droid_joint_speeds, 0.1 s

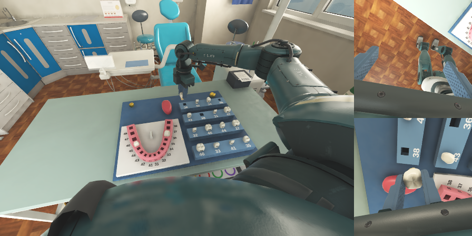R joints 87 49 -94 77 -90 83 -63, 542 -330 126, 1 0 -100, -100 -1 -1, 27. L joints 157 55 -122 96 -52 112 -142, 361 321 471, 0 0 -100, 0 -100 0, 110. Torso joints 469. Base. Head -30 48. Camera 97 -40 535, 58 -33 -74, -50 -87 0

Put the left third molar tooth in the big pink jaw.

[0.02, 0.04, 0.01, 0.40, -0.05, 0.02, -0.33, 0.84, 0.00, 0.00, 0.00, 0.00, 0.00, 0.00, 0.00, 0.00, 0.000, 0.000, 0.000, 0.00, 0.00, 0.00]
